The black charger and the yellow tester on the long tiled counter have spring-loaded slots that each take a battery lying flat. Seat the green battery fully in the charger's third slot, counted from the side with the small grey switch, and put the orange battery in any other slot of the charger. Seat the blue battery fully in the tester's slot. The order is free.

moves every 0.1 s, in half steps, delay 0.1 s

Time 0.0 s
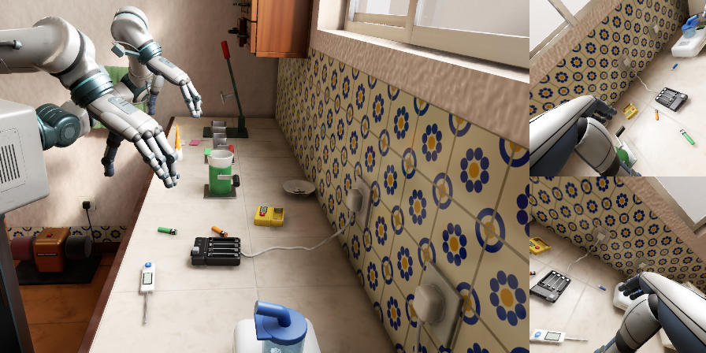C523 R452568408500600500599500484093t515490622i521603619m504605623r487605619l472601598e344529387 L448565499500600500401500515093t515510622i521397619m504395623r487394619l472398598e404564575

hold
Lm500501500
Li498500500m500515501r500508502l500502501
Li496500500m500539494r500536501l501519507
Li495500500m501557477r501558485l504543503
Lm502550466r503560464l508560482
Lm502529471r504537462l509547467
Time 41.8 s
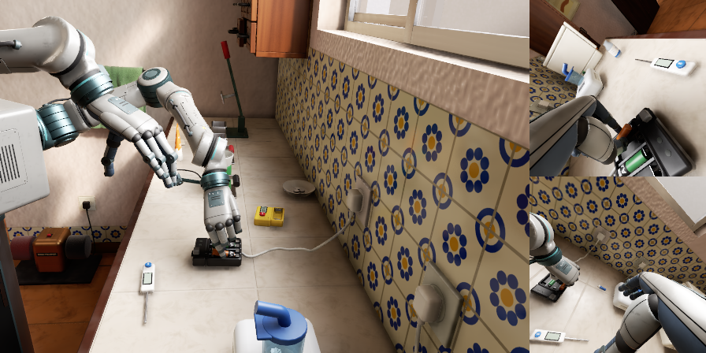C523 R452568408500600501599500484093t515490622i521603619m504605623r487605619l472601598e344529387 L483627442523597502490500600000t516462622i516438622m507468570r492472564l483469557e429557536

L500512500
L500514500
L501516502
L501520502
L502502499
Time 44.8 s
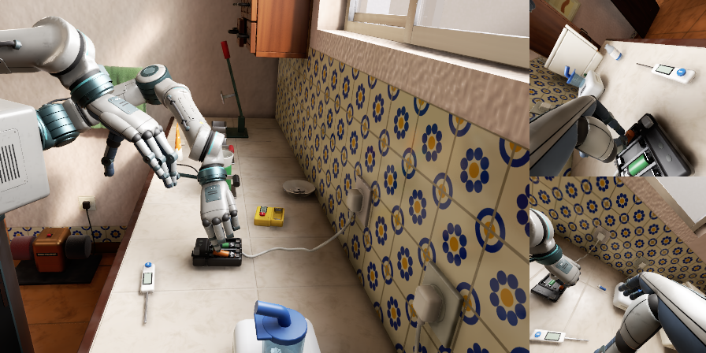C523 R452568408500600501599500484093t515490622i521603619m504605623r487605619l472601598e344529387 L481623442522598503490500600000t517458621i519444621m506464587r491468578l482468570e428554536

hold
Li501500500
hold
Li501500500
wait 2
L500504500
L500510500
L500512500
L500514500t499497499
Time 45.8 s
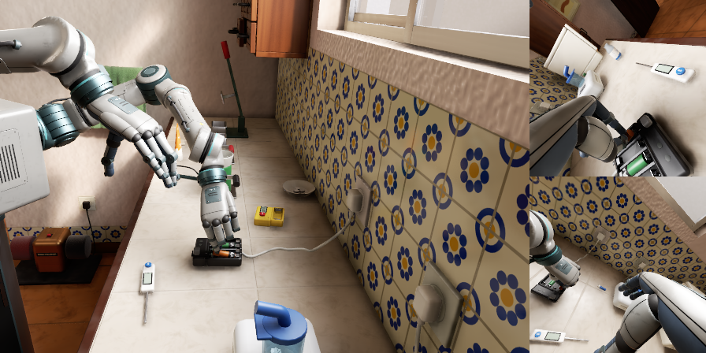C523 R452567408500600501599500484093t515490622i521603619m504605623r487605619l472601598e344529387 L481625442522597503490500600000t517458621i521445621m506464587r491468578l482468570e428555536

L500514500t499496498i500499500
L502516499t499494498i500498501
L502516499t499494498
L502514499t498493497i500498500
L502520499t498492497
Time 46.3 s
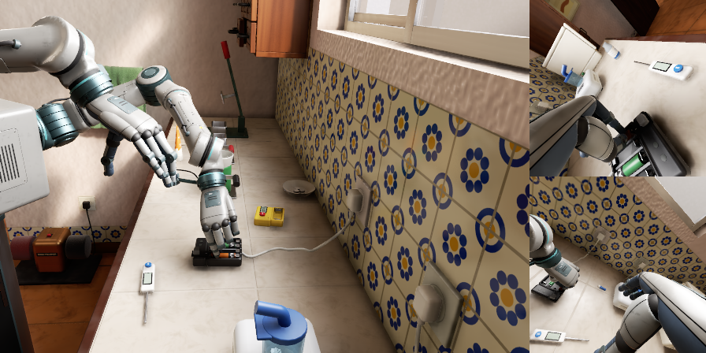C523 R452567408500600500599500484093t515490622i521603619m504605623r487605619l472601598e344529387 L481627442522597502490500600000t517457621i521444621m506464587r491468579l482468570e429555536

L502524499t498492497
L503528501t498492497
L503534501i500499500
L503538501
L505504497500500500500t498493498
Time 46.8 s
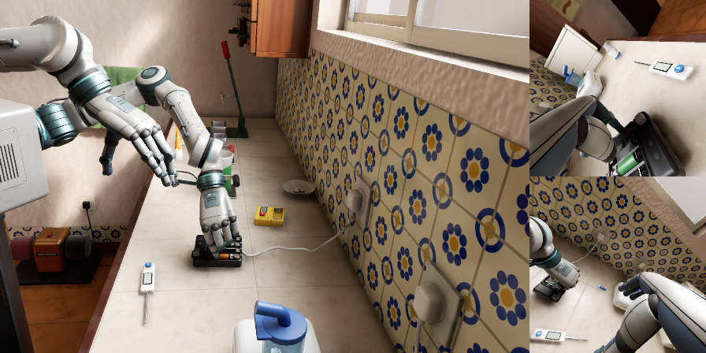C523 R451567408500600500599500484093t515490622i521603619m504605623r487605619l472601598e344529387 L481627441523597501490502599000t516455620i521441622m506463587r491468579l482468570e429556535

Lt498495499
hold
hold
hold
L502508499t498495497i501500500
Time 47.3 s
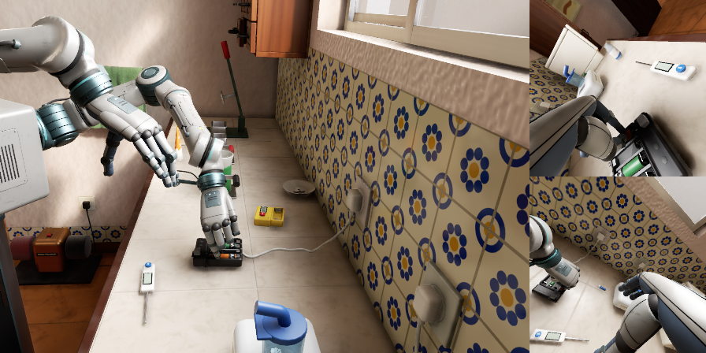C523 R452567408500600500599500484093t515490622i521603619m504605623r487605619l472601598e344529387 L482627441523597501490502599000t516456621i521442622m506463587r491468579l482468570e429555536

hold
L504490496502494504500t499498499i500499500
L508460489504486507500t500500501i499500500m500500501
L518442473502472513500t500504501i500497500m500500501
L529442456497454517500t499518501i498487502m501500500
L537456445494444519500t499518500i497488501
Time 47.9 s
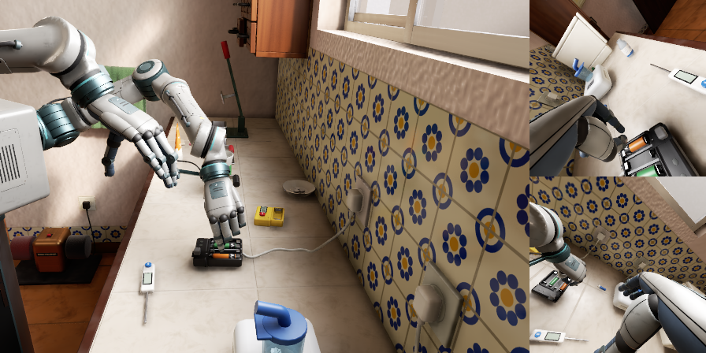C523 R452567408500600500599500484093t515490622i521603619m504605623r487605619l472601598e344529387 L485617436513599505469499595000t516462622i521437622m506463588r491468579l482468570e427548527

L541472444491442518500t499514500i497493500e494478418
L542484445488442517500i496498500
L539494449488442515500
L537498450484442513500
L537504450483440511500
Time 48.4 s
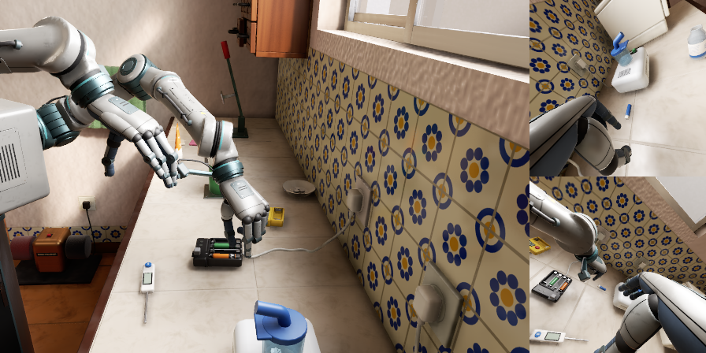C523 R452568408500600500599500484093t515490622i521603619m504605623r487605619l472601598e344529387 L496612421496600497423499564015t515476622i516429623m507463587r491468579l482468570e425545504

L537512450483440511500
L539518449482440509500
L537530450480442505500
L536546451479442504500
L526556462483452502500
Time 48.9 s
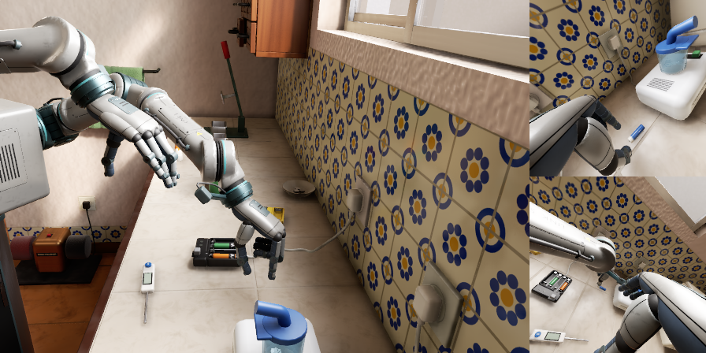C523 R452567408500600500599500484093t515490622i521603619m504605623r487605619l472601598e344529387 L506619407496597477401499513015t515476622i515429623m507463587r491468579l482468570e422556482

L513556478489468501500
L507540492493482499500
hold
L501504502
hold
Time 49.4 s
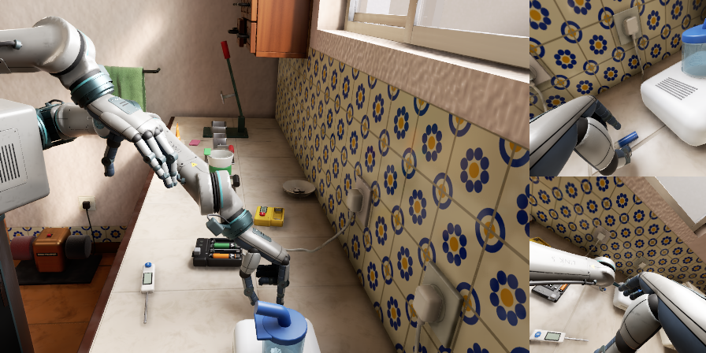C523 R452567408500600500599500484093t515490622i521603619m504605623r487605619l472601598e344529387 L508627404500596471400500497015t515476622i515429623m507463587r491468579l482468570e420563476

L500502500
hold
L500502500
L501506497503498501500
L501508497504498500500
L502510495502498499500
L503512496
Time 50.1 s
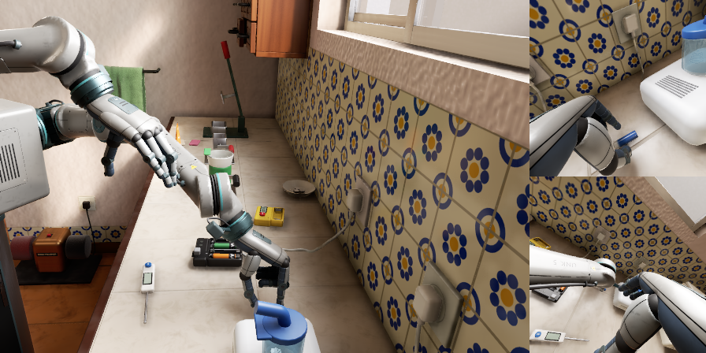C523 R452568408500600501599500484093t515490622i521603619m504605623r487605619l472601598e344529387 L508628403501596473400500497015t515476622i515429623m507463587r491468579l482468570e420566475

L501512497
L500510500
L500510500
L500510500
L500512500
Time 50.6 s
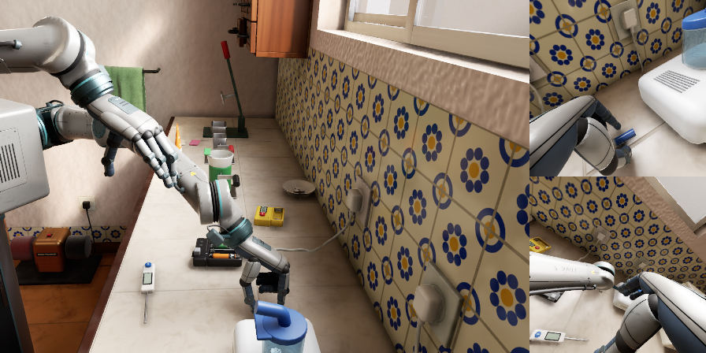C523 R452568408500600501599500484093t515490622i521603619m504605623r487605619l472601598e344529387 L508631403501596473400500496015t515476622i515429623m507463587r491468579l482468570e420568474

L500512500
L500510500
L500510500
L500500500
Lt499501501
